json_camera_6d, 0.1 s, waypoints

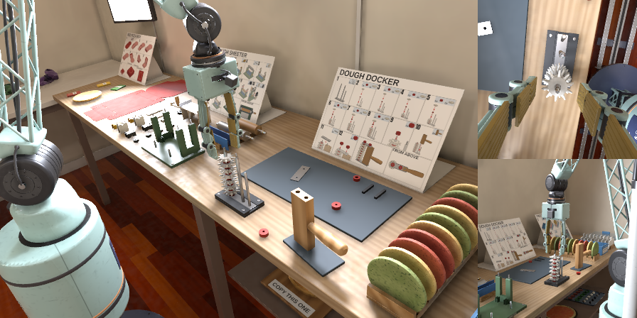R -44 -41 1052, 14 86 49, -77 41 -49, 68. Camera 672, -13 -86 -50
{"arm": {"position": [-0.044, -0.041, 1.052], "rotation": [0.625, 0.313, -0.716, -0.769, 0.407, -0.493], "gripper": 0.068}}

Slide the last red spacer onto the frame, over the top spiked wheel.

{"arm": {"position": [-0.025, -0.068, 1.037], "rotation": [0.626, 0.320, -0.711, -0.770, 0.400, -0.497], "gripper": 0.036}}
